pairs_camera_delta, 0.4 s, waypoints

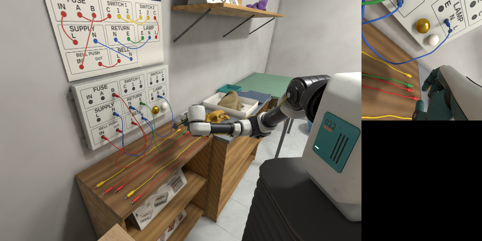R 37 40 985, 17 64 75, -49 -60 63, 10, tips 17 29 107, 17 65 108, 6 43 74, -10 40 66, -21 39 60. Base. Camera 1404, 0 -88 -47

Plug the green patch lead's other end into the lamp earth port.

position x=+25 y=+32 z=+56 rotation rx=+2.9 ry=-7.9 rz=-23.7 grip=+1 thumb thumb_x=+0 thumb_y=+1 thumb_z=+0 index index_x=+0 index_y=+0 index_z=+0 middle middle_x=+0 middle_y=+0 middle_z=+0 ring ring_x=+0 ring_y=+0 ring_z=+0 little little_x=+0 little_y=-1 little_z=+0 | base forward=+0 left=+0 turn_left=+0.0
